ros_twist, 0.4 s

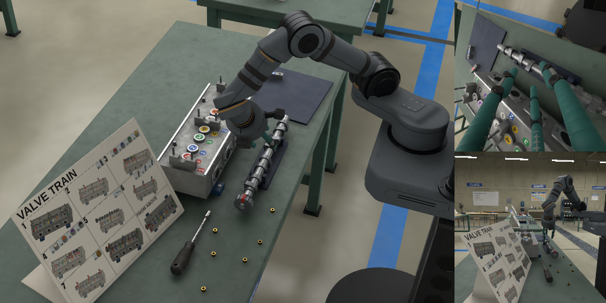R 467 24 111, -12 -59 -80, -92 37 -13, 55. Base. Camera 58 1404 1320, 27 -70 -66, -93 -36 1

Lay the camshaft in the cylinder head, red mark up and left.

twist: {linear: {x: -0.016, y: -0.001, z: -0.035}, angular: {x: -0.23, y: 0.00, z: -0.04}}
gripper: {position: 0.056}
cmd_vel: {linear: {x: 0.000, y: 0.000}, angular: {z: 0.000}}
